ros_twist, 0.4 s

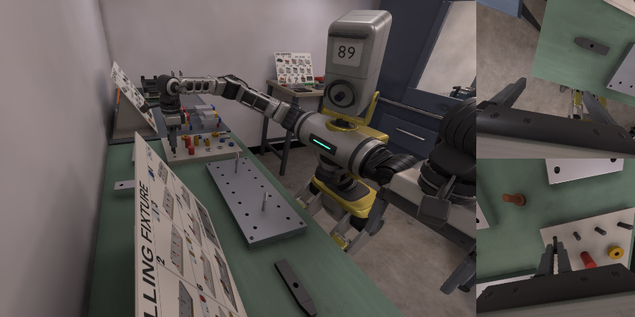R 532 -305 57, 0 0 -100, -10 -100 0, 8. L 336 391 154, 0 0 -100, 0 -100 0, 110. Base. Camera 702 474 449, -43 -75 -50, -88 47 6

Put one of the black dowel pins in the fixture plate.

right_twist: {linear: {x: -0.049, y: 0.115, z: 0.151}, angular: {x: 0.00, y: 0.00, z: 0.00}}
right_gripper: {position: 0.000}
left_twist: {linear: {x: 0.000, y: 0.000, z: 0.000}, angular: {x: 0.00, y: 0.00, z: 0.00}}
left_gripper: {position: 0.110}
cmd_vel: {linear: {x: 0.000, y: 0.000}, angular: {z: 0.000}}
